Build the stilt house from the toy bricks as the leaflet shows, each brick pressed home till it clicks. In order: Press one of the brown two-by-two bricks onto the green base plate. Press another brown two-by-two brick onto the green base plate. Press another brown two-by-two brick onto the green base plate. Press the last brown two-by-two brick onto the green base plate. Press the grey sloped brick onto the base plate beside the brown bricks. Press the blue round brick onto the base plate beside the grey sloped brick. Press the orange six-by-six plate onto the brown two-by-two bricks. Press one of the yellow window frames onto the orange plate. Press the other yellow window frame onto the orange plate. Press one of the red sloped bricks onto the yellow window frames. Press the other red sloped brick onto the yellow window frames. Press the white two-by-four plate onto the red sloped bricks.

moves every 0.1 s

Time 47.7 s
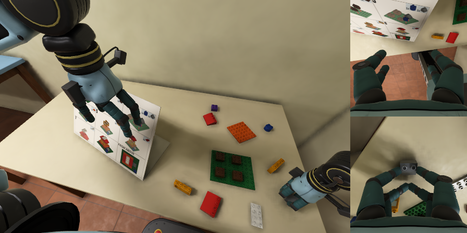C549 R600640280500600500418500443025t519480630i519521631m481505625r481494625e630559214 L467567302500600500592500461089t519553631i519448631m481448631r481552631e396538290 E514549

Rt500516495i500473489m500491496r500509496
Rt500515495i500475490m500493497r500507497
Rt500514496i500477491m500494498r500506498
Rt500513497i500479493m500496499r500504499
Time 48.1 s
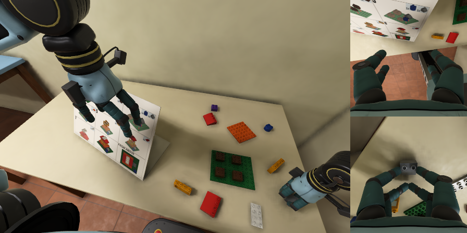C549 R600640280500600500418500443026t519479630i519521631m481506626r481494626e630559214 L467567302500600500592500461089t519553631i519448631m481448631r481552631e396538290 E514549

R499498500500499500500t500514496i500476491m500493497r500507497
R499493500500492500500t500523490i500465482m500482489r500518489
R499486500500484500500t500527488i500460477m500477485r500523485
R499483500500474500500t500528487i500459476m500477484r500524484
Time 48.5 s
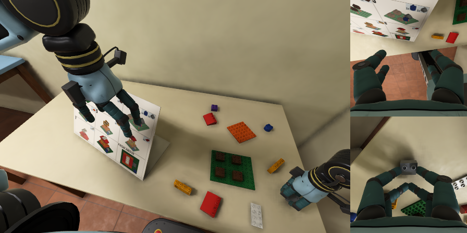C549 R600637280500600500424500435025t519480630i519521631m481505626r481494626e630559214 L467567302500600500592500461089t519553631i519448631m481448631r481552631e396538290 E514549

R498482500500466500500
R498482501500461500500
R497482502500459500500
R496483502500458500500
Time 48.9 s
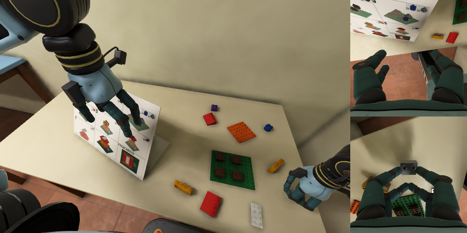C549 R599632281500600500457500410025t519480630i519521631m481505626r481495626e630558213 L467567302500600500592500461089t519553631i519448631m481448631r481552631e396538290 E514549

R494484503500458500500
R493484504500457500500
R492485505500457500500
R491487506500457500500
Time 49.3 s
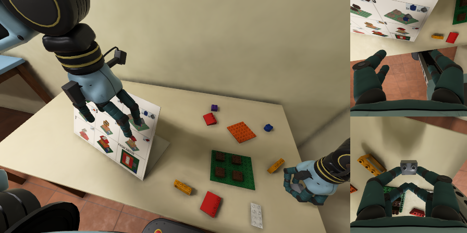C549 R597627282500600500503500400025t519480630i519521631m481505626r481495626e630557214 L467567302500600500592500461089t519553631i519448631m481448631r481552631e396538290 E514549

R490488508500458500500
R489490508500458500500
R488491509500458500500e500493516
R487493509501458500500e500492517 Le499498499
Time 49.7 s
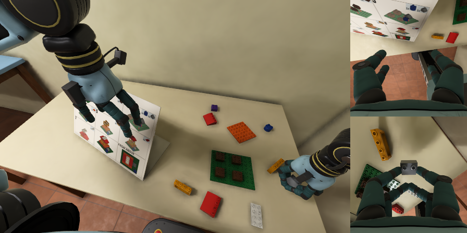C549 R594624285500600499548499412025t519480630i519521631m481505626r481495626e631557219 L467568302500600500592500461089t519553631i519448631m481448631r481552631e396538290 E514549

R487494510501458501500
R486496510500458501500
R486496510500458500500
R486497510500458500500
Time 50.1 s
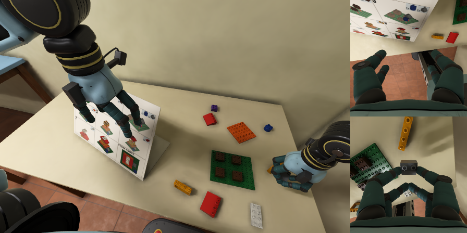C549 R589623288500600500582500443025t519480630i519521631m481505626r481495626e630554224 L467568302500600500592500461089t519553631i519448631m481448631r481552631e396538290 E514549

R486498510501458500500
R486499510501458500500e497495519
R486500510501458500500e496493520
R486501510500458500500
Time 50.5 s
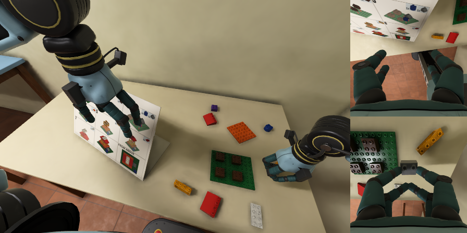C549 R585622292500600500599500486025t519480630i519521631m481505626r481495626e630553230 L467567302500600500592500461089t519553631i519448631m481448631r481552631e396538290 E514549

R487501510500458500500
R487501510500457500500
R487502510500457501500
R486504510500458501500
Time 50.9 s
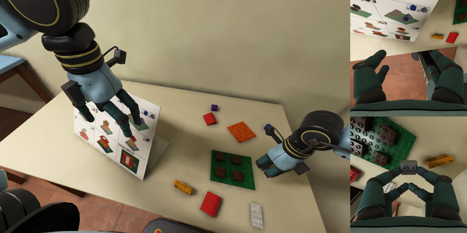C549 R581623295500600500594500533025t519480630i519521631m481505626r481495626e628551237 L467567302500600500592500461089t519553631i519448631m481448631r481552631e396538290 E514549

R486505509500458500500
R487507509501458500500
R488508508501458500500e494498517
R490510507500458500500
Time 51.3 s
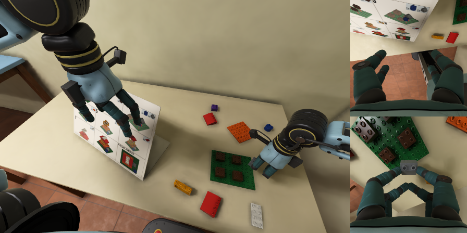C549 R577625298500600500569500572025t519480630i519521631m481505626r481495626e626551242 L467567302500600500592500461089t519553631i519448631m481448631r481552631e396538290 E514549

R491512506500458500500
R494514505500457500500
R495514503500459500500
R497510501500470500500t500526488i500458475
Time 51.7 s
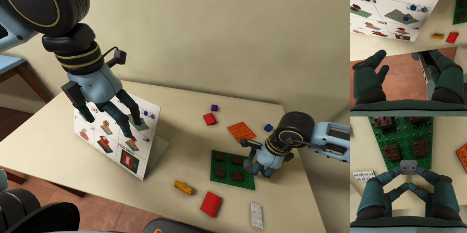C549 R575630300500600500530500595025t519480630i519521631m481505626r481495626e625552247 L467567302500600500592500461089t519553631i519448631m481448631r481552631e396538289 E514549

hold
R500502499
hold
hold
hold
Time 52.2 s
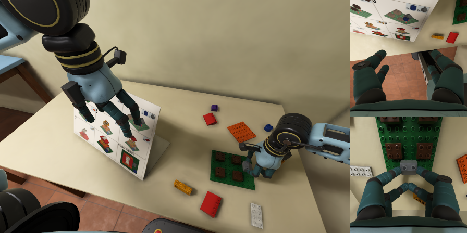C549 R575631300501600500521500598025t519480630i519521631m481505626r481495626e625552247 L467567302500600500592500461089t519553631i519448631m481448631r481552631e396538290 E514549

R501508499502500501500
R503516499503500501500
R502517499503500501500
R501513499
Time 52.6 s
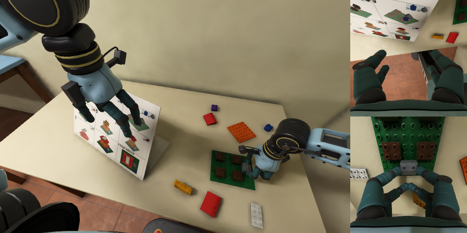C549 R575635300500600502521498598025t519480630i519521631m481505626r481495626e625554247 L467567302500600500592500461089t519553631i519448631m481448631r481552631e396538290 E514549

R499507500
R499505500
R499504499
R499503499
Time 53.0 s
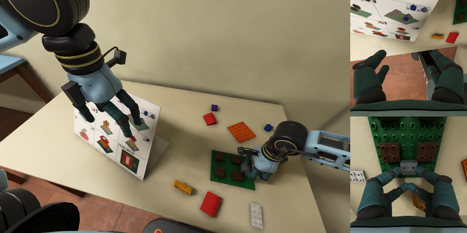C549 R575637300500600502521498598025t519480630i519521631m481505626r481495626e625555247 L467567302500600500592500461089t519553631i519448631m481448631r481552631e396538289 E514549

R500503499
R500503499
hold
hold
hold
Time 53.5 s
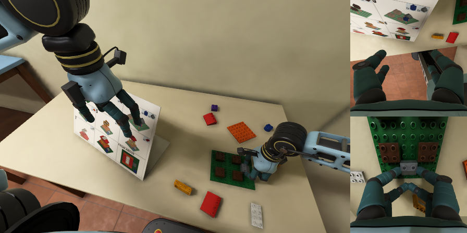C549 R575638300499600503521498598025t519480630i519521631m481505626r481495626e625555247 L467567302500600500592500461089t519553631i519448631m481448631r481552631e396538290 E514549

R500503499
R500506499
R500507499
R500509499
R500508500e497499506
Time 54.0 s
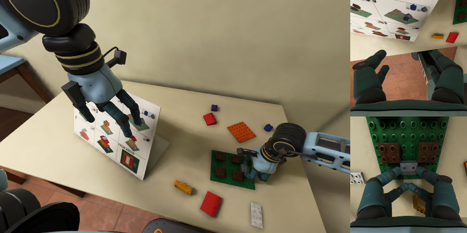C549 R575639300499600503521497598024t519480630i519521631m481505626r481495626e625556247 L467567302500600500592500461089t519553631i519448631m481448631r481552631e396538290 E514549

hold
R500507500
hold
R500505499t500527487i500459476
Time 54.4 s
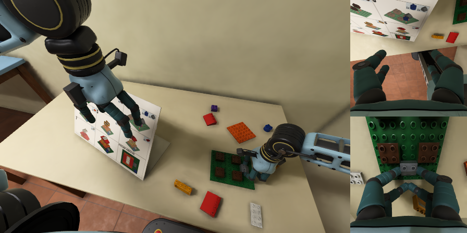C549 R575639301499600503521497598024t519480630i519521631m481505626r481495626e625555248 L467568302500600500592500461089t519553631i519448631m481448631r481552631e396538290 E514549

R500503499
hold
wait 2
R500501500t500521491i500467484m500482489r500518489
R500500500t500507498i500488497m500494497r500506497
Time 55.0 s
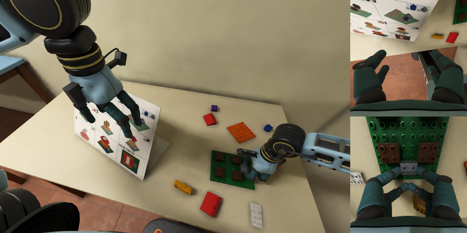C549 R575639300499600503521498598024t518480630i519521631m481505626r481495626e625555248 L467568302500600500592500461089t519553631i519448631m481448631r481552631e396538290 E514549

Rt500499500i500501500m500501500r500499500
R500499499t500497500i500503500m500503500r500497500
R500493499t500496500i500505500m500505500r500496500
R500485500t500489501i500510500m500517503r500483503
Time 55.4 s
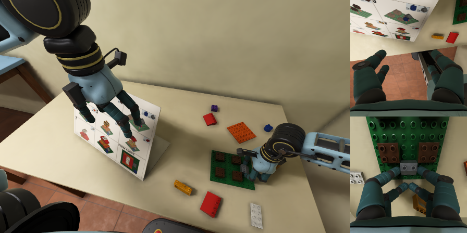C549 R575639300499600502521498598031t518477630i519524631m481508626r481491627e625555247 L467568302500600500592500461089t519553631i519448631m481448631r481552631e396538289 E514549

R500474501m500519504r500482504
R500467504t500496501i500504500m500517504r500483504
R504471517499500500500m500511502r500490502
R507481530498500499500t500502500i500499500r500494501
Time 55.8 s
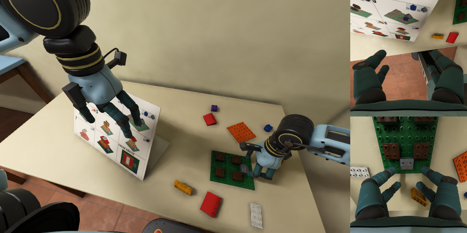C549 R575630302499600503521498598046t518469631i519531631m481526631r481474631e625552247 L467568302500600500592500461089t519553631i519448631m481448631r481552631e396538290 E514549

R508495535i500499500
R506504532498500499500
R504506520m500502501
Rr500499500
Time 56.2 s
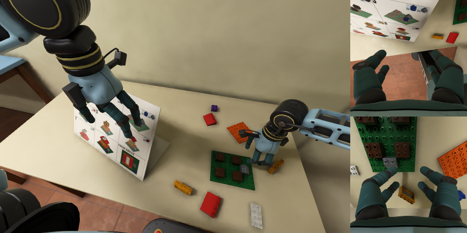C549 R578630312500600499521500598044t518470631i519531631m481529631r481471631e621552253 L467568302500600500592500461089t519553631i519448631m481448631r481552631e396538289 E514549

Rm500501500
hold
hold
hold
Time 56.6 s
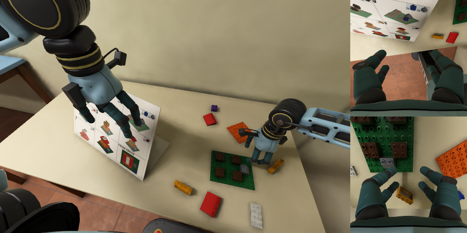C549 R578630313500600500521500598044t518470631i519531631m481530631r481470631e621552254 L467568302500600500592500461089t519553631i519448631m481448631r481552631e396538289 E514549

B504500500
B514500499
B527499498
B535498497
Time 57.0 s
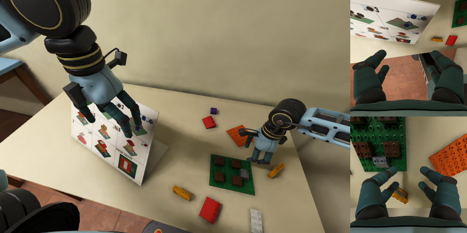C549 R578630314501600500521500598044t518470631i519531631m481530631r481470631e621553254 L468568303500600501592500461089t519553631i519448631m481448631r481552631e396538289 E514549

B535498497
B525499498
B511500499
R498496494
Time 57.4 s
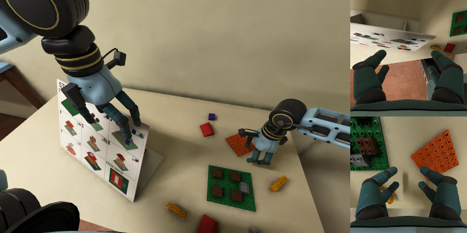C549 R577630312500600499521500598044t518470631i519531631m481530631r481470631e621552252 L467568301500600500592500461089t519553631i519448631m481448631r481552631e395538287 E514549

R498496495501500500500
hold
R501502503
hold
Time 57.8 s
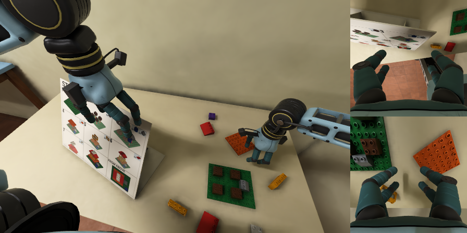C549 R578630313500600500521500598044t518470631i519531631m481530631r481470631e621552254 L467568302500600500592500461089t519553631i519448631m481448631r481552631e396538289 E514549

hold
hold
R509497505500507500500t500505500i500495500m500495500r500505500
R519496514500514500500
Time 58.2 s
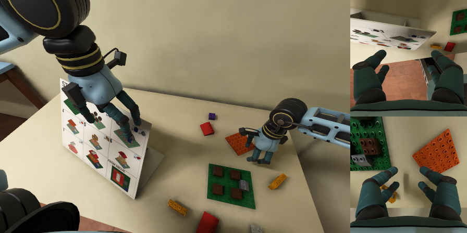C549 R579630314500600500524500597040t518472631i519529631m481528631r481472631e621552254 L467568302500600500592500461089t519553631i519448631m481448631r481552631e396538290 E514549

R528494522500521500500t500505500i500495500r500505500
R533493525500524500500t500502500m500499500r500502500
R534492526501525500500t500506498i500491498m500491498r500509498
R535492526501526500500t500501500i500498500m500498500r500502500
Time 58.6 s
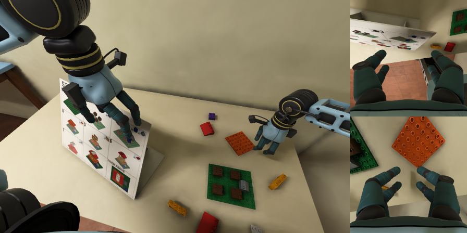C549 R589628322500600500548501588028t518478630i519522631m481523630r481478631e621553255 L467568302500600500592500461089t519553631i519448631m481448631r481552631e396538289 E514549

R535493527501526499500t500505499i500493498m500494499r500507498
R535494527500526499500t500498501i500502501m500502501r500498501
R535495527500526499500
R535497526501526499500i500503501m500502501
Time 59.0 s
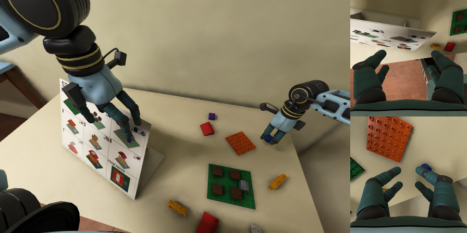C549 R600626331500600499571501570029t518477631i519522631m481523631r481478631e618553258 L467568302500600500592500461089t519553631i519448631m481448631r481552631e396538289 E514549

R532503524501525499500t500499500
R527508520501522499500r500499500
R518509513501516499500
R510505507
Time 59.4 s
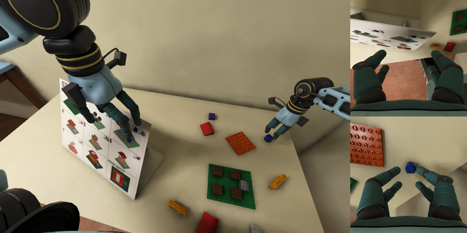C549 R609628337500600500585500552030t518477631i519523631m481523631r481477631e615555262 L467568302500600500592500461089t519553631i519448631m481448631r481552631e396538289 E514549

hold
hold
hold
R500500499500500500500
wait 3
